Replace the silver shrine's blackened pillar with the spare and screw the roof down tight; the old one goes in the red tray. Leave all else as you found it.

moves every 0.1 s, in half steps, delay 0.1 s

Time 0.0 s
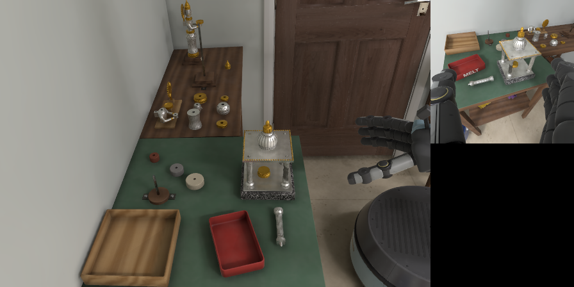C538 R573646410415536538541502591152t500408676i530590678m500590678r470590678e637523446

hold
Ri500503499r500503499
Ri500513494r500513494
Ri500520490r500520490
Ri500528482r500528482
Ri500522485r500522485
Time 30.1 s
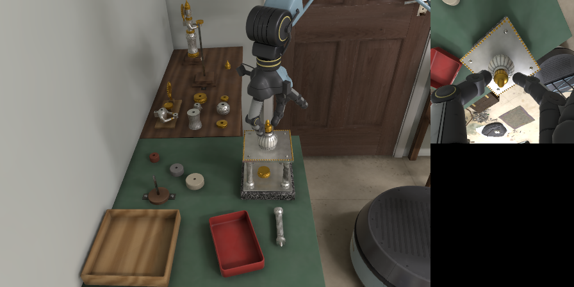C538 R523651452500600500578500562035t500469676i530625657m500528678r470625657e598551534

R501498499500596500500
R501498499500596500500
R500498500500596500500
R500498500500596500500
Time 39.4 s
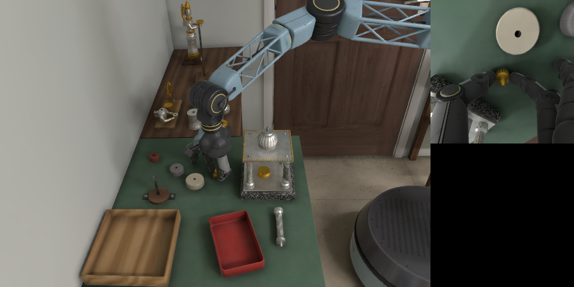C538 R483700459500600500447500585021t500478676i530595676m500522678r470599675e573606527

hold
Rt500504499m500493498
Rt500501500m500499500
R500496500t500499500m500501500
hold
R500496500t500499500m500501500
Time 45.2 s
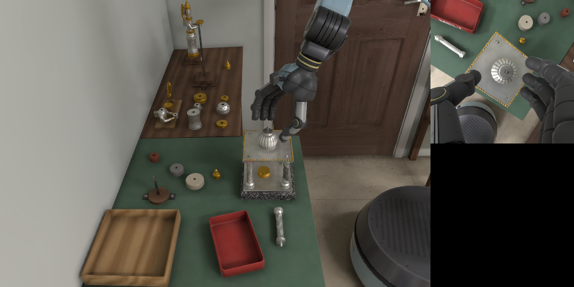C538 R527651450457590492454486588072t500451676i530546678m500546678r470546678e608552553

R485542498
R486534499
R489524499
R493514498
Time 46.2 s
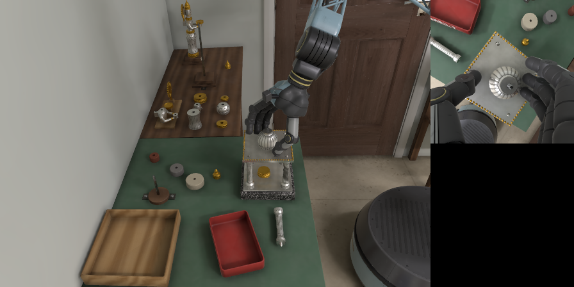C538 R523661449457590492454486588071t500451676i530546678m500546678r470546678e602558551

Rt500510500i500490500m500490500r500490500
Rt500512500i500489500m500499500r500489500
Rt500512500i500488500r500488500
Rt500512500i500488500r500488500
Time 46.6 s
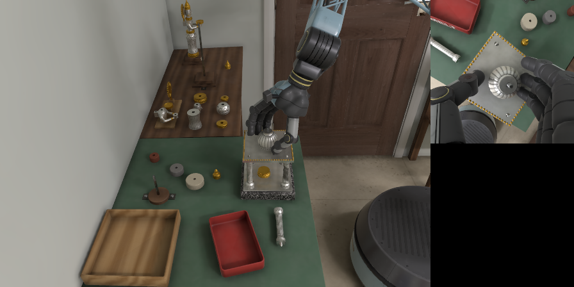C538 R523661450457590492454486588059t500459676i530538678m500541679r470537678e602558551

Rt500512500i500488500r500487500
Rt500505498i500498499m500496499r500496498
Rt500518494i500495497m500488498r500489496
Rt500529487i500490495m500482496r500482493
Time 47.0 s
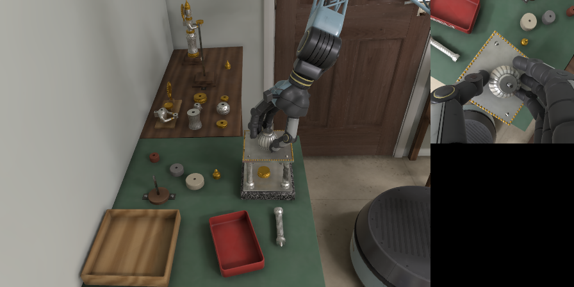C538 R523661449457590493454485587053t500466677i530525678m500542678r470534680e602557551

R500500500t500532486i500488495m500481496r500480494
R500494500t500533486i500489497m500479496r500477494
R500488500t500532487m500478496e504502510
R499480501i500497500
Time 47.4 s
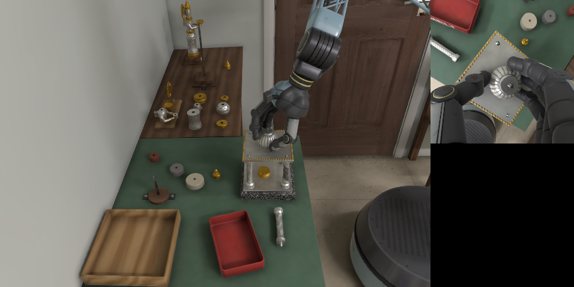C538 R523661449457590493454485587049t500469675i530515673m500542678r470534678e602557550

R500470503
R501456501
R501446501
R500444500
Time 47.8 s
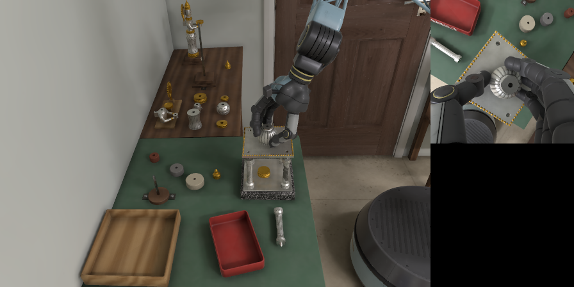C538 R523656449457590492454485588049t500469675i530512673m500542678r470534678e604556551

R500444500
R501442501
R495442507
R485442513
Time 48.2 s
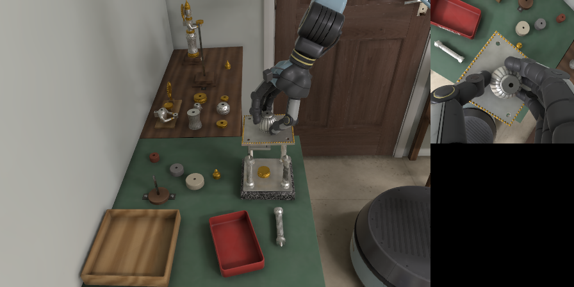C538 R523645450457590492454485588049t500470675i530512673m500542678r470534679e608551552

R463458528e503506516
R438482547500502500500
R421508562500504500500t500530488m500476495r500475493
R418518567500504500500
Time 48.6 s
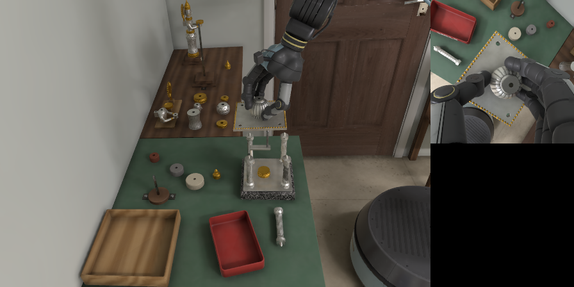C538 R516637455457590492454485588049t500470675i530512673m500542678r470534679e609552554

R423526563500504500500
R423534563
R426546561500504503500
R431554558500504503500
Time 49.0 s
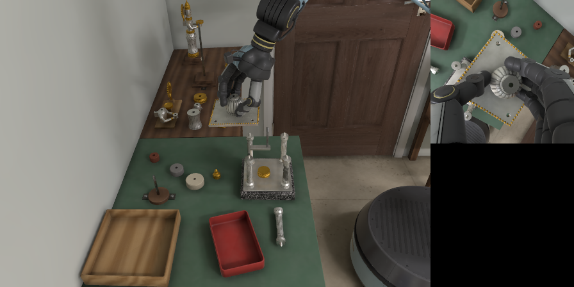C538 R499643468457590493456486589049t500470675i530512673m500542678r470534679e604560558

R437562553500504503500
R442572549501504501500e473558508
R449580542501504501500
R455586537501504501500
